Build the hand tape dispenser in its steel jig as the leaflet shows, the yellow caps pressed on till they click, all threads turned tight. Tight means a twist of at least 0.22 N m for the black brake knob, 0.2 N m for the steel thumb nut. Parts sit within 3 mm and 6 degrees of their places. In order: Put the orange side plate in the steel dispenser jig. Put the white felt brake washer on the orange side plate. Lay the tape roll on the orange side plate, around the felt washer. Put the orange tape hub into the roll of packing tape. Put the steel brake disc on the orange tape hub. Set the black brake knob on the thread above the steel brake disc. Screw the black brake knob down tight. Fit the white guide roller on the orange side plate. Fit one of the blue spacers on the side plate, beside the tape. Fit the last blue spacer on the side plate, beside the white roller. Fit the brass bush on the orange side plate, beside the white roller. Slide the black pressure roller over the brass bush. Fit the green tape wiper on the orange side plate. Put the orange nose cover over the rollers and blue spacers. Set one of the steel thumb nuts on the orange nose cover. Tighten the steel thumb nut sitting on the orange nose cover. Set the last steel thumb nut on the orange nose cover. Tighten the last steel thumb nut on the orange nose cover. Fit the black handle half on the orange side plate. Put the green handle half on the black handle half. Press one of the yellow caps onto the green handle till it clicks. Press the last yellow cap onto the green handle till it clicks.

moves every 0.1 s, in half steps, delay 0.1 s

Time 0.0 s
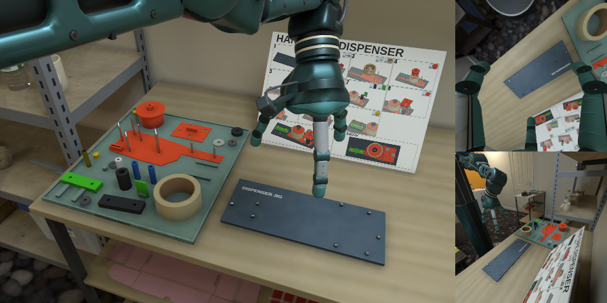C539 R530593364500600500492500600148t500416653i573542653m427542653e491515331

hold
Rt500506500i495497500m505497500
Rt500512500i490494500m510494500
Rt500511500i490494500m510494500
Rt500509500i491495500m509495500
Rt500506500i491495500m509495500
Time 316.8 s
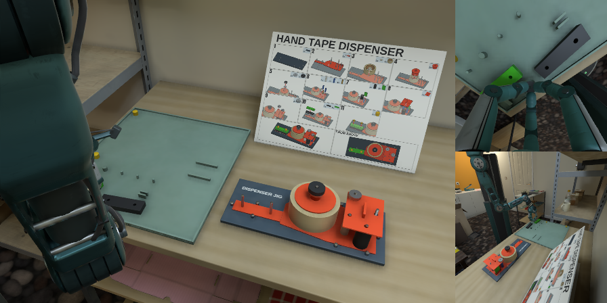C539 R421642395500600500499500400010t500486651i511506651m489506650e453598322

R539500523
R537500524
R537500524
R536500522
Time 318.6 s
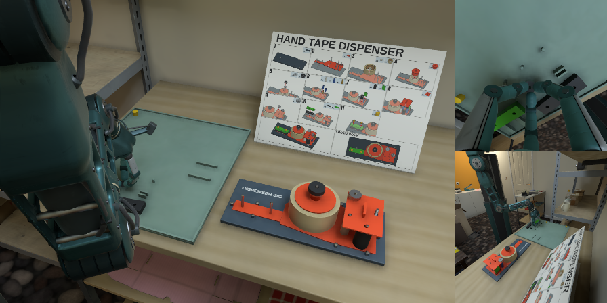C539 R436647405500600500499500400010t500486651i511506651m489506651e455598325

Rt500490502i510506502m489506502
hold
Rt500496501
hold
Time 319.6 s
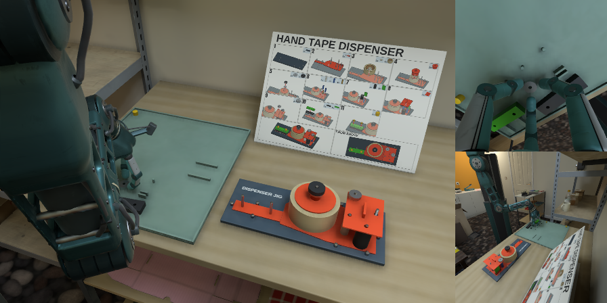C539 R436648405500600500499500400032t500475653i521512653m479512652e455598325

R501508502
R500504500
R500502500
hold
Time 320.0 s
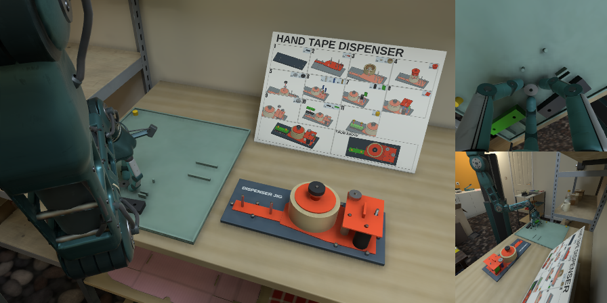C539 R436650405500600500499500400032t500475653i521512653m479512652e455598325

hold
Rt500503500i497498500m502499500
Rt500505500i495497500m504498500
Rt500505500
Rt500505500i495497500m504498500
Rt500505500i495497500m504498500
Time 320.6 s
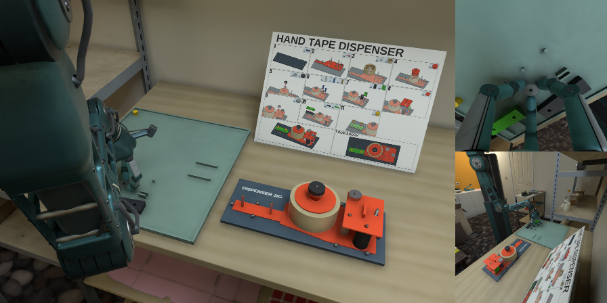C539 R436650405500600500499500400024t500480653i517510653m482511652e455598325

Rt500505500i495497500m504498500
Rt500503499i496498498m503498499
Rt500507496i490494494m509495495
Rt500512493i484491490m515491491
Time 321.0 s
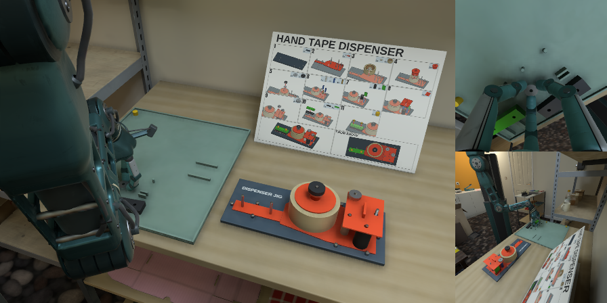C539 R436650405500600500499500400020t500482653i516509653m483510653e455598325

Rt500513493i483490490m517490490
R500496500i484491491
R502482499
R502466499
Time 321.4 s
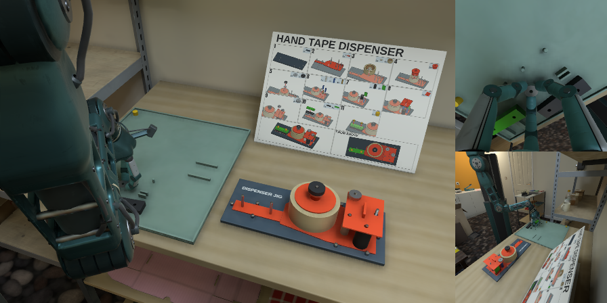C539 R436648405500600500499500400018t500484652i514508652m484509652e455598325

R507444496500502500500
R517422493500506500500
R537406490500514500500
R560404485500524500500
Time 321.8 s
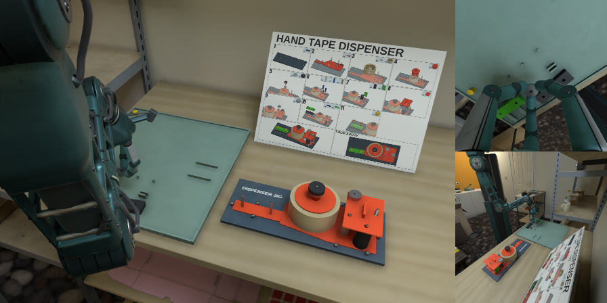C539 R439636404500600500496500400018t500484652i514508652m484509652e456598326

R588426479500538500500
R611456476498548501500
R626482473497556499500
R629496471497560499500
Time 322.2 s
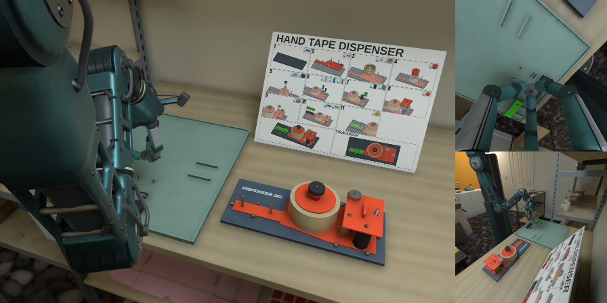C539 R458622400499600501468500405018t500484652i514508652m484509652e458598326

R631500470499562498500
R632500472499562498500
R632502472499562498500
R633502474499562498500
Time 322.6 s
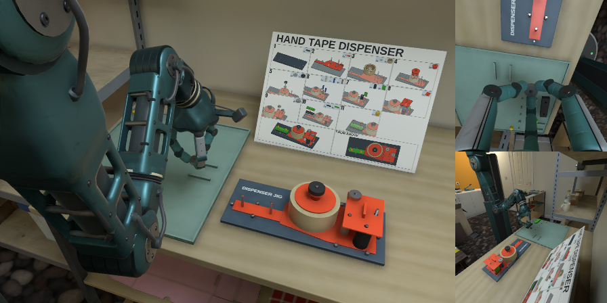C539 R486622394499600501430500429018t500484652i514508652m484509652e463598325

R635500473498560496500
R633500474498558496500
R632502472499556498500
R632502468499552498500
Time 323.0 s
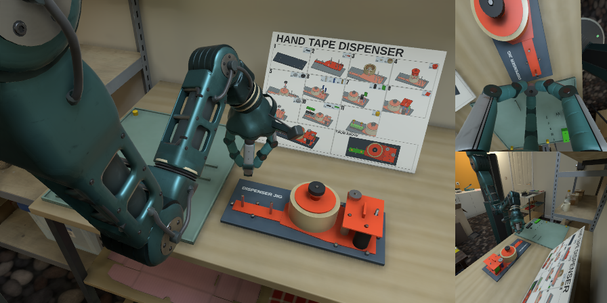C539 R513622389499600501406499465018t500484652i514508652m484509652e471596329

R631500466499550498500
R631500461499548498500i484492491
R629500458499546498500t500511495i484492491
R627500454499544498500i484492491
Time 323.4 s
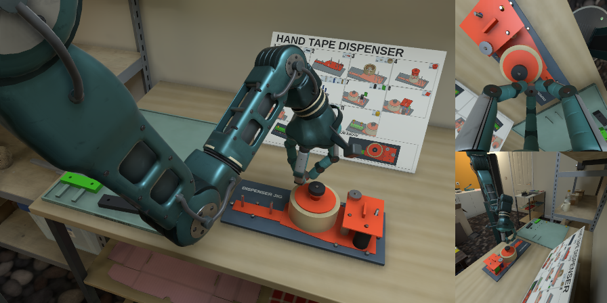C539 R541622381499600501400499500018t500484652i514508652m484509652e483592335

R618500454499540498500i484492491
R609502455499536498500i484493491
R591506462499528498500i484493491
R570510470499520498500i484493491
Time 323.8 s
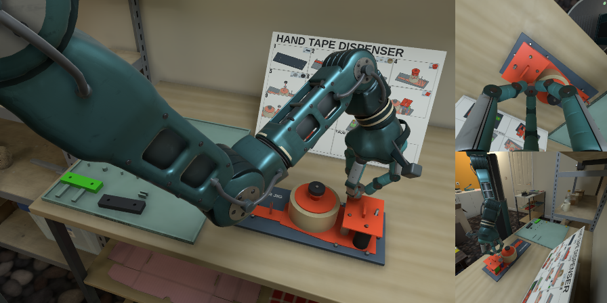C539 R565622372499600500404499527018t500484652i514508652m484509652e497586337

R543518482499512498500i484493491
R520524494i484493492m517490490
R504520500501502497500i484493492
R500512500i484493492
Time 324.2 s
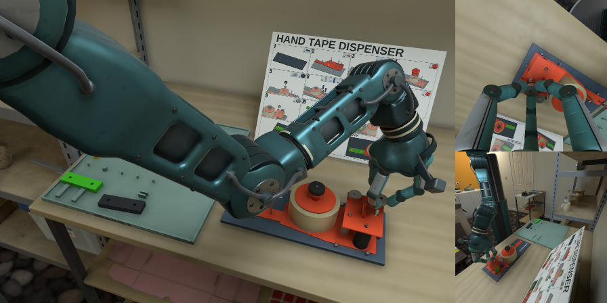C539 R573626369499600500406499534018t500484652i514508652m484509652e504582338

R500504500499500498500i484493491
R500502500i484493491
Ri484493491
Ri484493492
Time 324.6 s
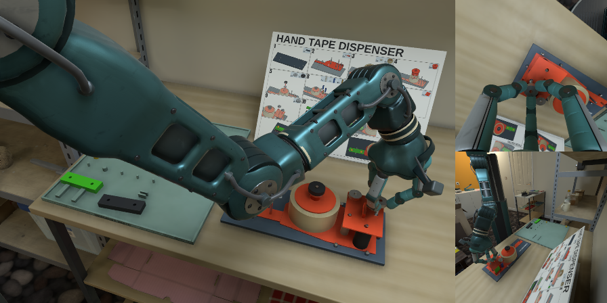C539 R573627369500600500406500535018t500483652i514508652m484509652e503582337

Ri484493492
Ri484493492
Ri484493491
R500504500i484493491
R500508500i484493491
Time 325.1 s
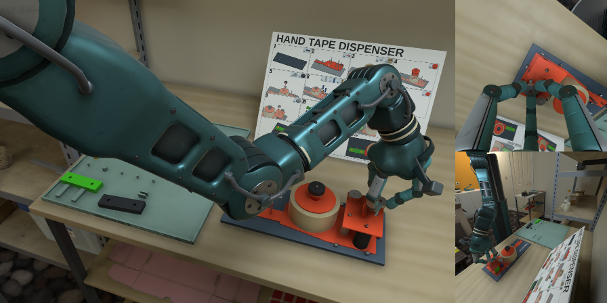C539 R573628369500600500406500535018t500484652i514508652m484509652e503582337

R500512500i484493492
R500512500i484493492
R500512500i484493492
R500510500i484493491
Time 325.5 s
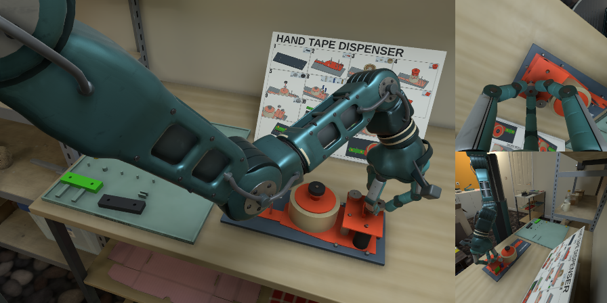C539 R573630369500600500406500535018t500483652i514508652m484509652e503583337

R500512500i484493491
R498512501i484493491
R498512501i484494492
R501512502i484494492
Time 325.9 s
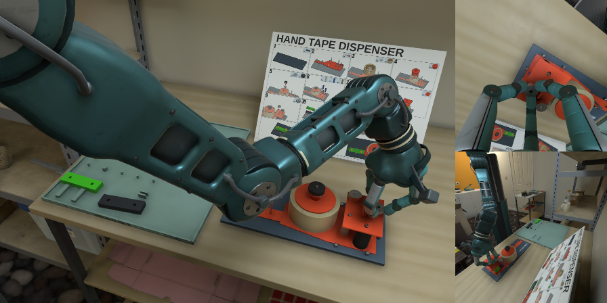C539 R573632369500600500406500535018t500483652i514508652m484509652e503583337

R500510500i484494492
Ri484494492
Ri484494492
Ri484494492
